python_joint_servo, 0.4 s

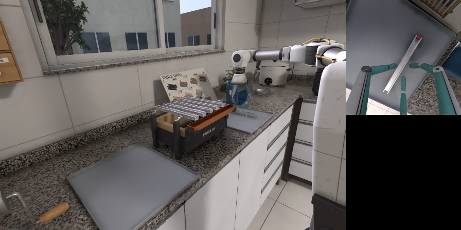R joints 103 60 -105 61 -83 87 -97, 612 -484 50, 0 0 -100, 14 -99 0, 40, tips 0 -26 200, 23 13 199, -23 13 199. Torso joints 339. Base. Camera -21 456 421, 77 -54 -35, -59 -80 -7
arm.servo_j([1.800, 1.039, -1.836, 1.069, -1.441, 1.520, -1.700])
arm.gripper.move(0.040)
arm.move_thumb(0.000, -0.026, 0.200)
arm.move_index(0.023, 0.013, 0.199)
arm.move_middle(-0.023, 0.013, 0.199)
torso.move(0.339)
base.move(0.000, 0.000, 0.000)

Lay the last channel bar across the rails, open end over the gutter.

arm.servo_j([1.767, 1.038, -1.837, 1.072, -1.441, 1.485, -1.697])
